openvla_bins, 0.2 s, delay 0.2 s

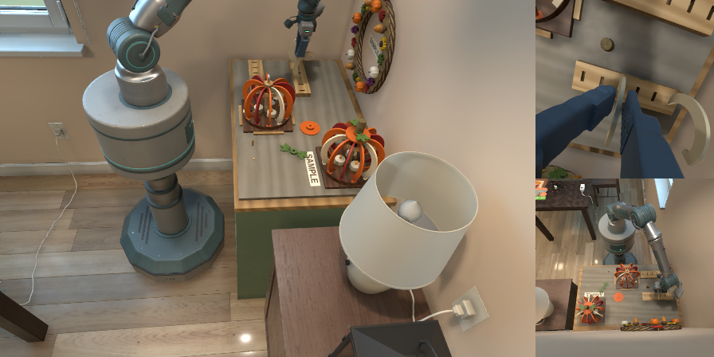R 130 -522 1441, -10 63 77, -9 -78 62, 13. Base. Camera 1755, 6 -63 -77

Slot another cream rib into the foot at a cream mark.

128 131 130 128 128 128 35 128 128 128
